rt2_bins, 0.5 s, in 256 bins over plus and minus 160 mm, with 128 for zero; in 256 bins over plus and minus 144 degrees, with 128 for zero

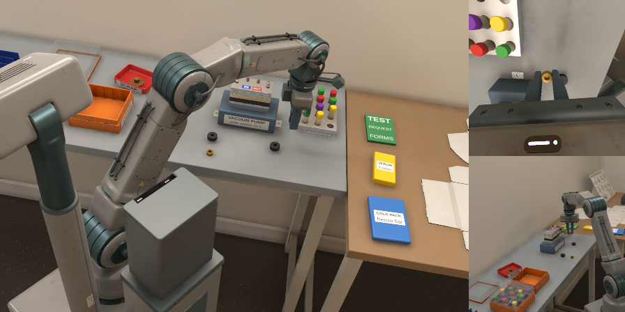R -24 -545 74, 0 0 -100, -68 74 1, 17. Base. Camera -530 353 931, 43 -56 -70, -73 -67 9

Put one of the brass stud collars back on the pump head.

0 190 123 195 128 128 122 230 128 128 128
